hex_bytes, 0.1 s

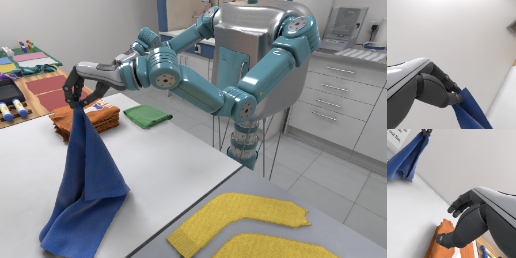R -287 322 843, -24 93 -28, -61 -37 -70, 50, tips 15 14 124, 21 79 125, 4 79 125. L -272 223 469, -67 74 -5, 74 67 6, 0, tips 16 -36 126, 22 -50 126, 3 -47 125. Base. Camera 1364, 0 54 84, 100 0 0

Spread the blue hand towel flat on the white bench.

80080080080080080079D80080080080080080080080080086B7AB8407F982982CFFF8008008008008008008008008007EE7F4836
